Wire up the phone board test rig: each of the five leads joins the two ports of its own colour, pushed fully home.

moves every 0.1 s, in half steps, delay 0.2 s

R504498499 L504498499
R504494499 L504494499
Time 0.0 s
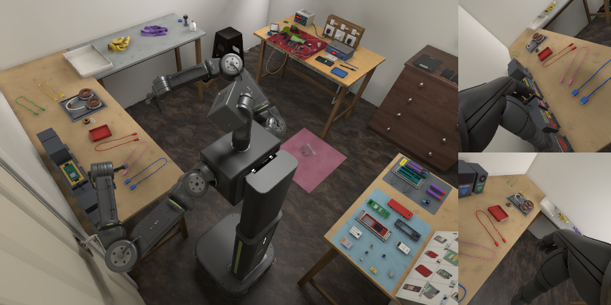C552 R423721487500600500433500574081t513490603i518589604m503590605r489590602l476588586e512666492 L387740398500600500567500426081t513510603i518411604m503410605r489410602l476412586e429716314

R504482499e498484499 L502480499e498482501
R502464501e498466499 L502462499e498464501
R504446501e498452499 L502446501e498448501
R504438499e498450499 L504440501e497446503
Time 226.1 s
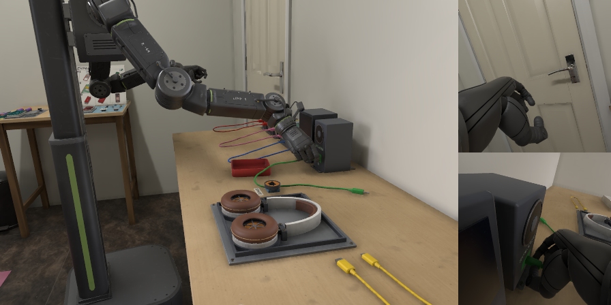C517 R558579485548587510521500402004t512528589i515551593m506538553r491536547l482536543e459525489 L468534661567575500444550434012t514478591i514444592m506464562r492466555l482468550e352533640

R480498495498500506500t501500500i500501499m500499503r500499503l500499503
R482498497t502500501m500499506
R486498497500500504500m500499506r500498506l501498505
Rm500500505r500500503l500499503
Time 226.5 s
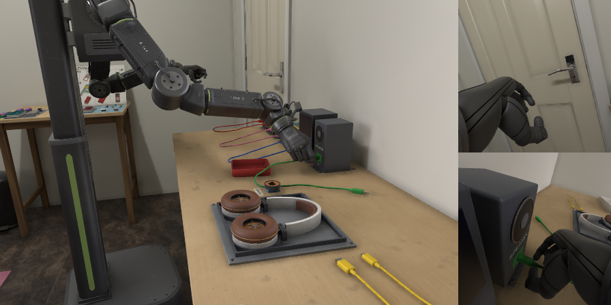C517 R554579484545589509520500402005t513527589i515552592m506537555r491535549l482535544e457525486 L467534661567575500444550434012t514478591i514444592m506464562r492466555l482468550e352533640

R496498500i500499500m500500504r500500503l500500502
Rl500500501
Rr500500502l500500501
Rt500502500i500497500r500499502l501499502
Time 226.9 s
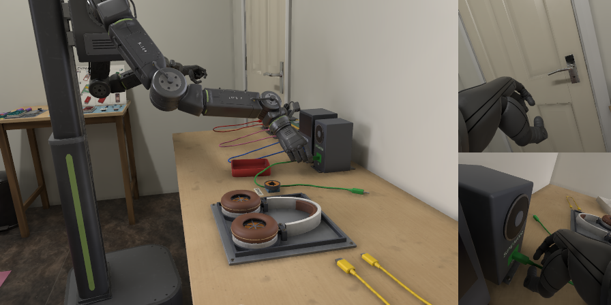C517 R553579484544589509520500402005t514527590i515552592m506536562r491535554l481533548e457525486 L467534661567575500444550434012t514478591i514444592m506464562r492466555l482468550e352533640

Rt500504500i500495500
hold
Rt501504500i501495500
Ri501495500
Rt500503500i500495500
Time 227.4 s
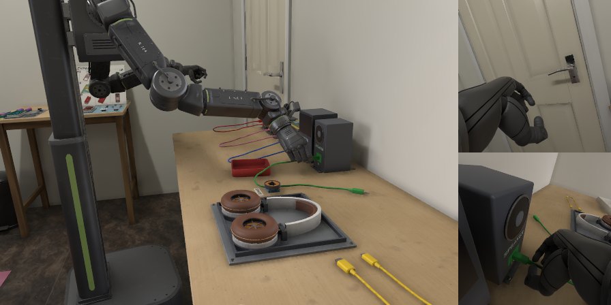C517 R553579484544589509520500402000t514530590i515547592m506536562r491534555l482533550e457525486 L467534661567574500444550434012t514478591i514444592m506464562r492466555l482468550e352533640

Rt500504500i500500499
Rt501504498i501496497
Rt501505497i501494496m500500499r500500499l500500499
Rm500500498r500500498l500500498
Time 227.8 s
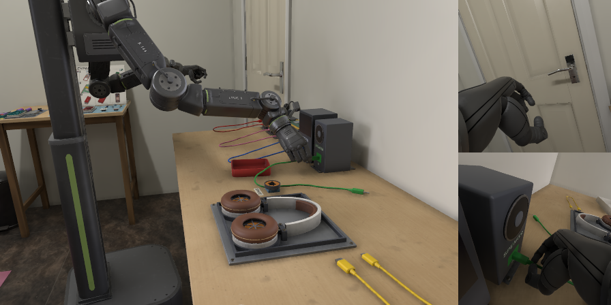C517 R553579484544589509520500402000t514532591i516546592m506536562r491534555l482533550e457525486 L467534661567574500444550434012t514478591i514444592m506464562r492466555l482468550e352533640

Ri501494497m500500497
Rt501504498r500500498l500501498
Rr500501498
R504498502m500500499
R508498503
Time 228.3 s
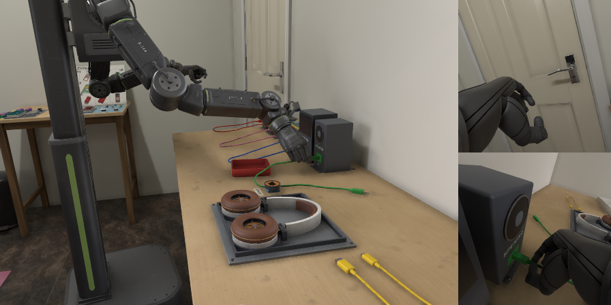C517 R553579484544589509520500402000t514532591i516544592m506536559r492534552l482533547e457525486 L467534661567574500444550434012t514478591i514444592m506464562r492466555l482468550e352533640

R512498505
R516498505
R518498507
R518500507
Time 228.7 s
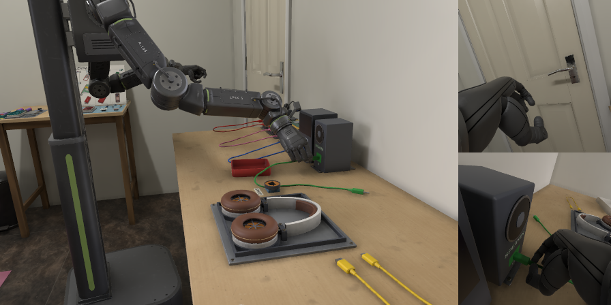C517 R554579484544589509519500402000t512532590i516544592m506537559r492535552l482534547e458524487 L467534661567574500444550434012t514478591i514444592m506464562r492466555l482468550e352533640

R518500507r500500501
Rm499500501
Rl501500501
hold
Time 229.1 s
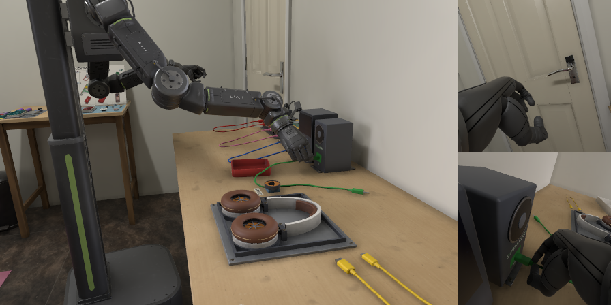C517 R554579484544589509519500402000t512532590i516545591m505536559r492535553l482534548e459524488 L467534660567574500445550434012t514478591i514444592m506464562r492466555l482468550e352533640

hold
R510500503t504503499i501496498
R502500502t503498500i500502500m500500501r500499501l500500501
R496500500t503493501i499509500m500500502r500500502
R494498500500500500500t502492502i499511500l500500501
R492498497t500493501i498510501m500500502r500500502l500500501
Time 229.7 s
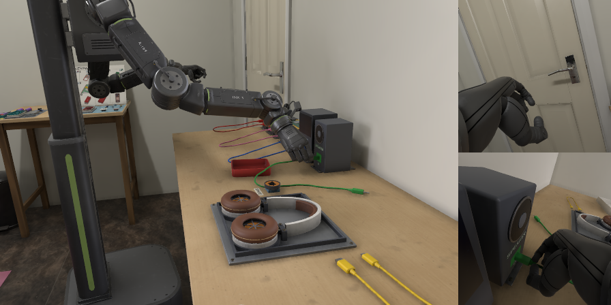C517 R554579484544589509520500402003t514528590i515550591m505536561r492534554l482534549e458525487 L467534661567575500444550434012t514478591i514444592m506464562r492466555l482468550e352533640

R490496497t500497500i499504501
Ri500501500l500499501
R492496499
R486480501
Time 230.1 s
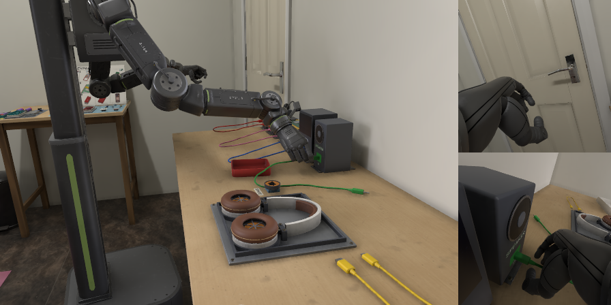C517 R553579484544589509520500402011t514523591i514556592m505536562r492534556l482533550e457525486 L467534661567574500444550434012t514478591i514444592m506464562r492466555l482468550e352533640

R474458504
R459432515496492498500
R446414530492482497500e454496440
R440408546486466493500e451488432
